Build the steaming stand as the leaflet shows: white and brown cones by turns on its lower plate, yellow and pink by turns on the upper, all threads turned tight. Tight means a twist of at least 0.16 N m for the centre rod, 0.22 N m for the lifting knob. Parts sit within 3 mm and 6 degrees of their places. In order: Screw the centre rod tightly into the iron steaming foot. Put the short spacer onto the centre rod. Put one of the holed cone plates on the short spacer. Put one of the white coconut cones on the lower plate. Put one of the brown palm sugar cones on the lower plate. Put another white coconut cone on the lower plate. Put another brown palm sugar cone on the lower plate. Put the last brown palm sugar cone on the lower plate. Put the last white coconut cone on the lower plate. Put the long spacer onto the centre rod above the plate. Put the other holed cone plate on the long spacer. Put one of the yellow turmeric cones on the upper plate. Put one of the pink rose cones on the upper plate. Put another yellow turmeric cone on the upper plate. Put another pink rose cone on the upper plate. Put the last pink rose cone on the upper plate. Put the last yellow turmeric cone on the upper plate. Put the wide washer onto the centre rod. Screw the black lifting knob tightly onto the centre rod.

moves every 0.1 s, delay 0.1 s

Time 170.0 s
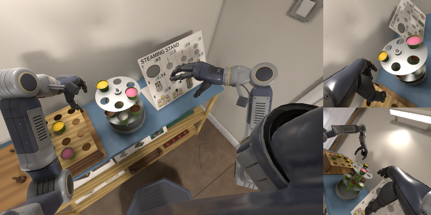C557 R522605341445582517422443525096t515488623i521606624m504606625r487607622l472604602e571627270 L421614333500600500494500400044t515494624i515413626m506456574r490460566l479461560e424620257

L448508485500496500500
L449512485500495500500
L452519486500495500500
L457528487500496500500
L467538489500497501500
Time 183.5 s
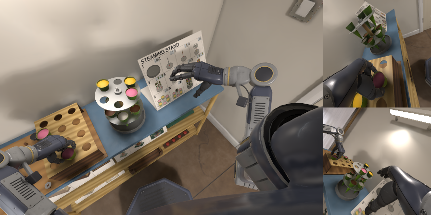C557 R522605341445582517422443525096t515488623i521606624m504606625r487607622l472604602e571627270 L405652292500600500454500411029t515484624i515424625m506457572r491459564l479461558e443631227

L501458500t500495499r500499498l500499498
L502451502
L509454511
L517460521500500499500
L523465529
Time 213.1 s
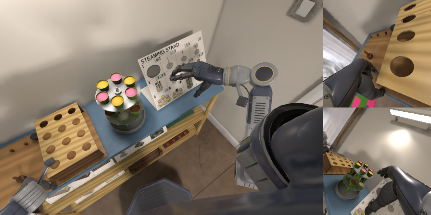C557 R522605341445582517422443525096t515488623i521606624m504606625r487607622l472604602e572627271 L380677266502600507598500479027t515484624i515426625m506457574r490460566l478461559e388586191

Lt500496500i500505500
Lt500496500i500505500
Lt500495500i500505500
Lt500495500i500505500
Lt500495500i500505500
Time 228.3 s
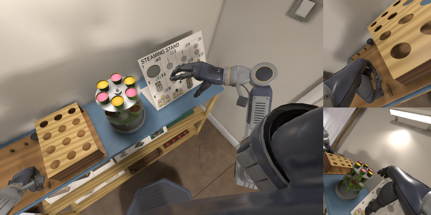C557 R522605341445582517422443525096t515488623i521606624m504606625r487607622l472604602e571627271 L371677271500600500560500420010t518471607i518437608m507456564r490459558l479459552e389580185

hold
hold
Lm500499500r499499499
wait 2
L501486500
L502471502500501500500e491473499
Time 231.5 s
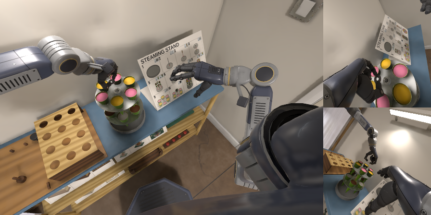C557 R522605341445582517422443525096t515488623i521606624m504606625r487607622l472604602e571627270 L452611350500600499471499404010t518471607i518437608m507455563r490458556l478458551e389542271

L499507499
hold
hold
hold
hold
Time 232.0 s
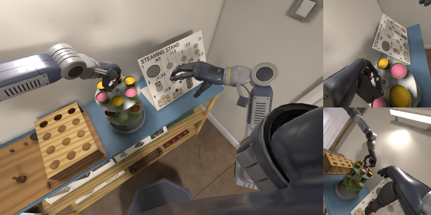C557 R522604341445582517422443525096t515488623i521606624m504606625r487607622l472604602e571627270 L453615351500600500470500405010t518471607i518437608m507455563r490458556l478458551e390544272

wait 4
L500499498
hold
hold
L499505499
L499511498
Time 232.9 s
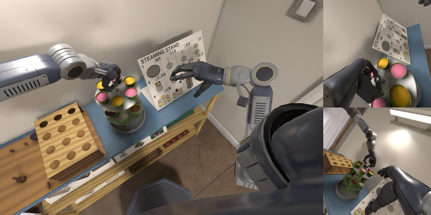C557 R522604341445582517422443525096t515488623i521606624m504606625r487607622l472604602e571627270 L453615351500600500470500405010t518471607i518437608m507455563r490458556l478458551e390544272

L500511498
L500509499
L500507499500500500500
L501507498
L500508498
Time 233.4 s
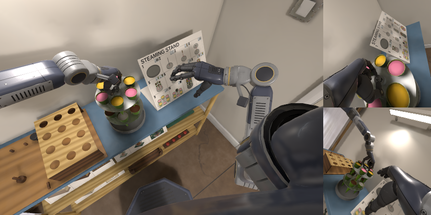C557 R522604341445582517422443525096t515488623i521606624m504606625r487607622l472604602e571627270 L453621351500600500470500405010t518471607i518436608m507455563r490458556l478458551e390548273

L500509498
L500505499
hold
hold
L500500498i501505498r500499500
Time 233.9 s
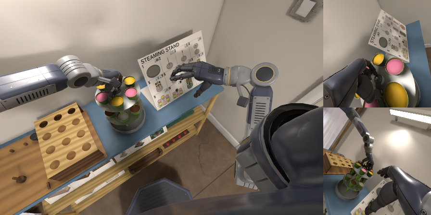C557 R522604341445582517422443525096t515488623i521606624m504606625r487607622l472604602e571627270 L453624351500600500470500405010t518471607i518436608m507455563r490458556l478458551e390550273

L500501499t500499499i500502499e501498501
Lt500501500i500499500r500501500
L500497499t500503500i500498500r500501500
L500485498t500504500i500496500
L500473498t499504500i499495500m500501504r500500503l500500502
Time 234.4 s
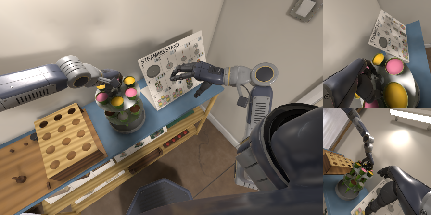C557 R522605341445582517422443525096t515488623i521606624m504606625r487607622l472604602e571627270 L453623351500600500470500405013t518473606i518435608m507455563r490458556l478458551e390549273

L500468499t499503500m500502507r500501504l500501503e500482496
L500470499m500502507l501503504
L500482499m500500506r500501505l501502505
L500494499m500500504l500500503
Lm500500503r500500504l500500503
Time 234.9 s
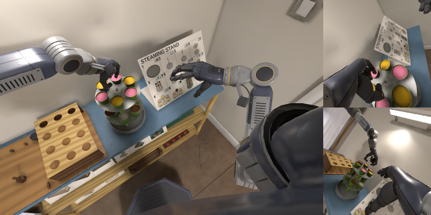C557 R522604341445582517422443525096t515488623i521606624m504606625r487607622l472604602e571627270 L453610351500600500470500405018t517476606i517430608m507457572r490460563l479461557e390542271

hold
hold
Lt501502504i500496506m499500505r500500501
Lt501511514i501485515m499498521
Lt502523517i504473516m498478542
Lt498531511i506472508m500445543l500500501
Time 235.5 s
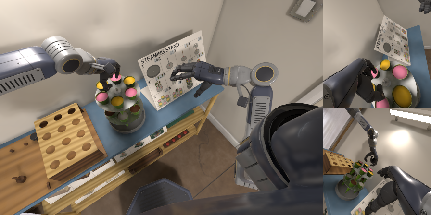C557 R522604341445582517422443525096t515488623i521606624m504606625r487607622l472604602e571627270 L453610351500600500470500405025t518480613i517424617m506458582r490460566l478461559e390542271

Lt498523502i506485501m501447526
Lt497512499i503493499m502464508
Lm501483500
hold
L498498498t500494501i500507501m500503499
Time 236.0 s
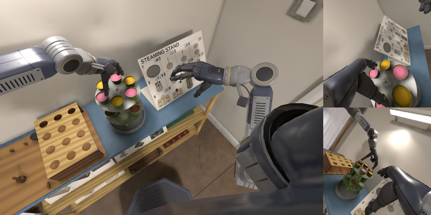C557 R522604341445582517422443525096t515488623i521606624m504606625r487607622l472604602e571627270 L453610351500600500470500405096t515512623i523395624m506397626r490460566l478461560e390542271

L488491495500497500500t500488501i500514501m500511499
L476485492500495500500t500485501i500513500m500511500
L463494488500493500500t500488500i500511500m500512500e485494476
L453509484500490500500t500489500i500510500m500512500e482499471
L449516483500489500500t500494500i500505500m500510500e482504470
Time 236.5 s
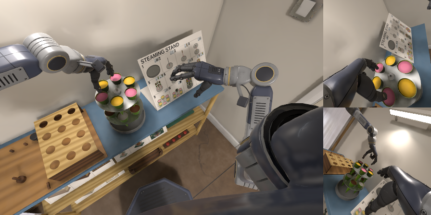C557 R522604341445582517422443525096t515488623i521606624m504606625r487607622l472604602e571627270 L443607348500600500476500403072t515496624i523411625m506407625r490460566l478461560e386539264

L449516484500489500500t500496500i500504500m500505500e483506469
L449516484500489500500t500497500i500501500m500501500e486506470
L450516484500489500500t500491500i500504500m500503500r500500498l501500498e488507471
L450516484500490500500t500498500i500501500m500502500r500501500l501500500e490507473
L449516484500490500500t500502500m500501500r500500501e492508475
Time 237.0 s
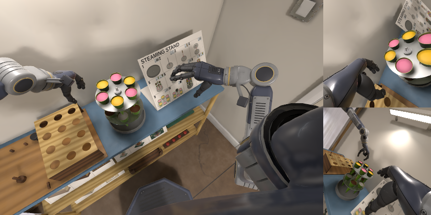C557 R522604341445582517422443525096t515488623i521606624m504606625r487607622l472604602e572627270 L415616340500600500497500400054t515487624i523418625m506417625r490460565l478461559e377542247

L449516484500489500500m500499500r500500501l500500501e493508475
L449516484500489501500e495509479
L449515484500489501500e496509481
L450515484500489500500e496512480
L450515484500489500500e497513483
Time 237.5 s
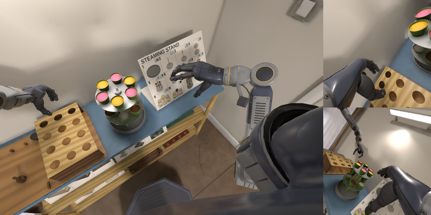C557 R522604341445582517422443525096t515488623i521606624m504606625r487607622l472604602e572627270 L387625331500600500517500402055t515488624i523418625m506418625r490460566l479461560e374547233

L450517484500490500500e498512486
L451518484500490501500e499513489
L452521485500490501500e499516494
L457528487500490500500e500521497
L462534488500491500500e500526502
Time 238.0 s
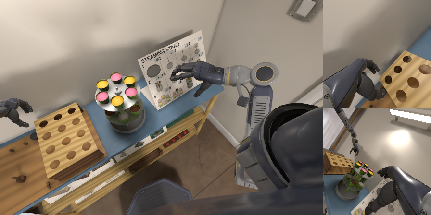C557 R522604341445582517422443525096t515488623i521606624m504606625r487607622l472604602e572626271 L360635323500600500536500407055t515489624i523418625m506418625r490460566l479461560e373554226

Re500500500 L470543490500494501500e502530505
L479547493500496501500e504532508
L489547496500497501500e505532512
L496542498e506529511
L499525499e505518506
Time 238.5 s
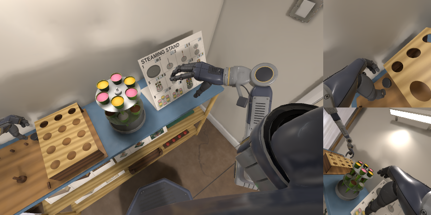C557 R522605341445582517422443525096t515488623i521606624m504606625r487607622l472604602e572627270 L345659318501600499547499412055t515489624i523418625m506418625r490460566l479461560e374570228

L501509499e502507503
L501501499
hold
hold
hold
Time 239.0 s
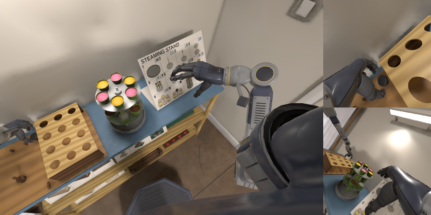C557 R522604341445582517422443525096t515488623i521606624m504606625r487607622l472604602e572627270 L344666318500600500547500412055t515489624i523418625m506418625r490460566l479461560e375575230

hold
hold
L502499500
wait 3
L502506500t500495500i500505500m500505500
L502512501
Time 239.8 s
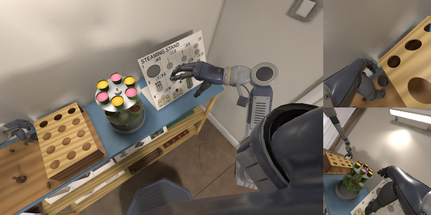C557 R522604341445582517422443525096t515488623i521606624m504606625r487607622l472604602e572626270 L345666318500600500547500412055t515489624i523418625m506418625r490460566l479461560e375575230

L502513501t500495500i500505500m500505500
L501511500t500496500i500505500m500505500
L501507499t500496500i500505500m500505500
L501502499t500496500i500505500m500505500
Lt500496500i500505500m500505500
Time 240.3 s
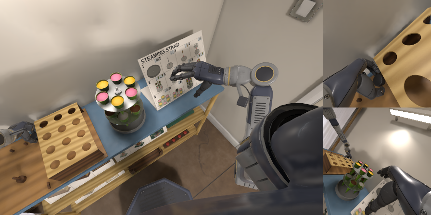C557 R522604341445582517422443525096t515488623i521606624m504606625r487607622l472604602e572626270 L345672319500600500547500412040t515482625i523427626m506426625r490460566l479461560e377580232

Lt500496500i500505500m500505500
Lt500495500i500505500m500505500
Lt500499500i500501500m500501500
Lt500493499i500503499m500503499r500500499l500500499
Lt501486497i500506498m500506498r500500497l500500497
Lt501481496i499509498m500508497l501500497
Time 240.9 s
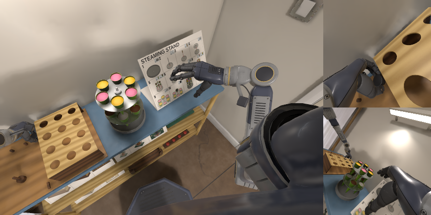C557 R522604341445582517422443525096t515488623i521606624m504606625r487607622l472604602e572627270 L345672319500600500547500412031t515478625i524432626m506431626r490460565l479461559e377580232

L501497499i499508498m500508497r500500497
L501484499t501482496i499510498m500510497r500500497l501499497e496488498
L501469499r500500497e493477494
L505457500r500500497l500500498e492470492
L509450502t502482495r500499497l500500498e493466492
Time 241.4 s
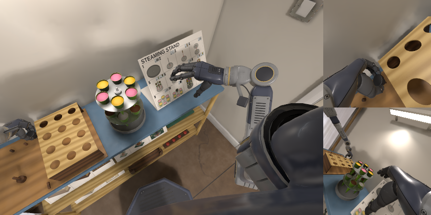C557 R522604341445582517422443525096t515488623i521606624m504606625r487607622l472604602e572627270 L345663319500600500547500412030t515477625i524433626m506431626r490460560l479460554e375575230

L514448504e495465492
L521451505e497465494
L527455507500501499500r500499498l500499499e498469497
L532458509e500473502
L538464510500501500500e501476505
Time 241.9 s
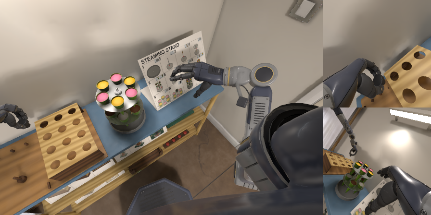C557 R522605341445582517422443525096t515488623i521606624m504606625r487607622l472604602e571627270 L355638322500600500546500411030t515477624i524433626m506432626r490459557l479460552e373557226

L542469512r499499499l500499499e502479509
L545475513500501500500e503481514
L547479513500502499500e504485519
L549481513e504488520
L549482513500501500500e505491524
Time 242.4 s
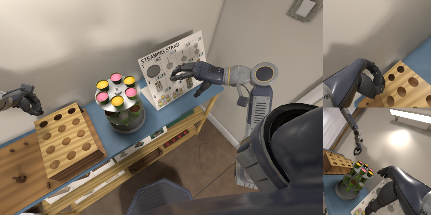C557 R522604341445582517422443525096t515488623i521606624m504606625r487607622l472604602e572626270 L379623329500600500544500410030t515477624i524433626m506432626r490458556l478458551e374544232

L549483514500501500500e504500525
L549484514500501500500e504506526
L548483513500501500500
L548483513500502500500
L549483513e514493535
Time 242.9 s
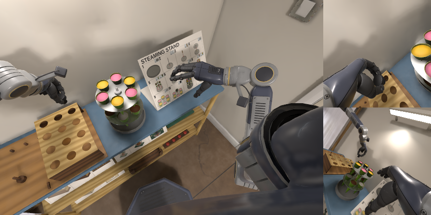C557 R522605341445582517422443525096t515488623i521606624m504606625r487607622l472604602e572627270 L405614337500600500543500410030t515477624i524433626m506432626r490458556l478458551e376543245

L549483513e516491535
L549483513500501500500e519493536
L548483513499502500500e521493535
L548483513e524493535
L548484513500501500500e527494534
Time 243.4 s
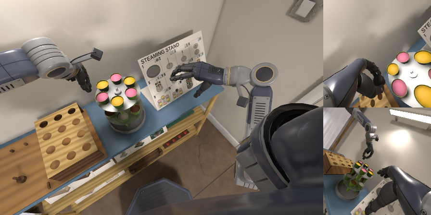C557 R522605341445582517422443525096t515488623i521606624m504606625r487607622l472604602e571627270 L432605345500600500540500409030t516477624i524433626m506432626r490458556l478458551e385539264

L547489513501501499500e528497532
L543495512e528500529
L530510507500501500500
L515522502
L504518500
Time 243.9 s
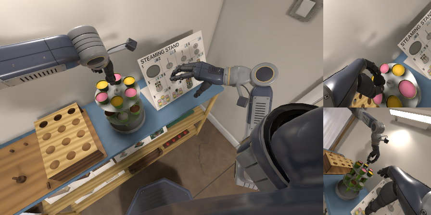C557 R522605341445582517422443525096t515488623i521606624m504606625r487607622l472604602e571627270 L452604351500600500539500408030t516477624i524433626m506432626r490458556l478458551e399538280

L500507499
Lt503482495i498510497r500499499
hold
hold
hold
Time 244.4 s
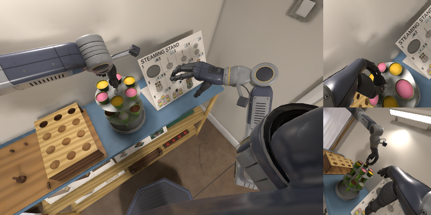C557 R522604341445582517422443525096t515488623i521606624m504606625r487607622l472604602e571627270 L453608351500600500539500408030t517477624i524433626m506432625r490457556l478458551e400541281

hold
hold
L499500498
L498500498t500481496
hold
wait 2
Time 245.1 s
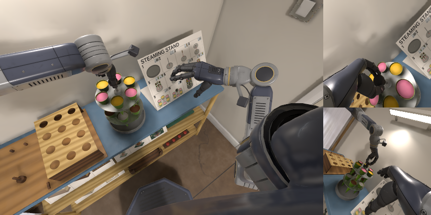C557 R522605341445582517422443525096t515488623i521606624m504606625r487607622l472604602e571627270 L453608351500600500539500408030t516477625i524433625m506432625r490457556l478458551e400542281

L501505499
L500509500
L499508500
L499505500
L500502500
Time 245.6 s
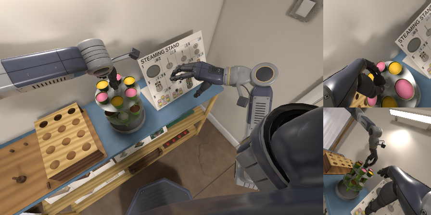C557 R522605341445582517422443525096t515488623i521606624m504606625r487607622l472604602e571627270 L453611351500600500539500408030t516477625i524433625m506432625r490457556l478458551e400543281

L501500499
L501499498
L501499497e501496500
L499499497
hold
